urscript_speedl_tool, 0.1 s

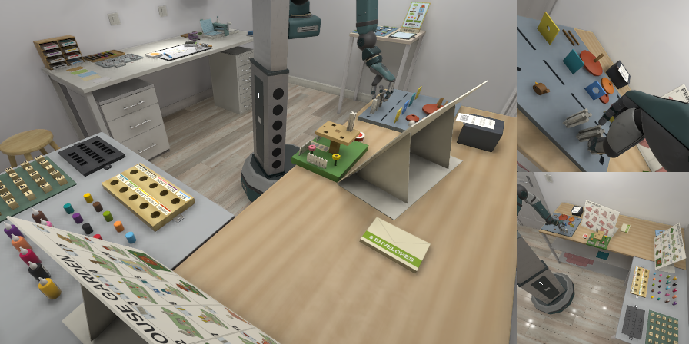R 510 483 1117, -12 98 -16, 78 0 -63, 16, tips 15 25 124, 15 68 125, 7 43 74. Base. Camera 1357, -1 62 79, 100 2 0

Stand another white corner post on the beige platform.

speedl(in_tool([0.000, 0.000, 0.000, 0.00, 0.00, 0.00]), a=5)
rq_move(233)
set_thumb([0.000, 0.000, 0.000])
set_index([0.000, 0.000, 0.000])
set_middle([0.000, 0.000, 0.000])
set_base([0.000, 0.000, 0.00])
